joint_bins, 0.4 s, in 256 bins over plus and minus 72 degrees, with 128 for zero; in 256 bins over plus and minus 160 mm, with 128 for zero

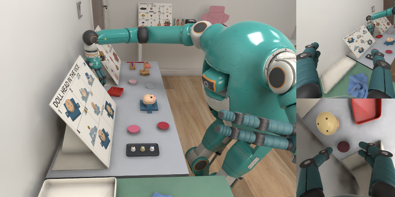R joints 79 68 -44 76 -101 95 69, 585 -382 838, 1 -1 -100, -69 72 -1, 65, tips 0 -42 146, 12 40 147, -12 41 147. L joints 26 51 60 108 -61 86 -147, 413 411 1118, 62 -79 -7, -73 -54 -41, 126, tips 0 75 145, 12 -74 147, -12 -74 147. Torso joints 402. Base. Camera 676 667 1346, -30 -81 -50, -94 33 3

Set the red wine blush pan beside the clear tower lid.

127 120 126 117 123 123 153 133 128 128 128 128 128 128 128 128 128 128 128 128 128 128 128 128 255 128 128 128 128 128 128 128 128 128 128 128 128 128
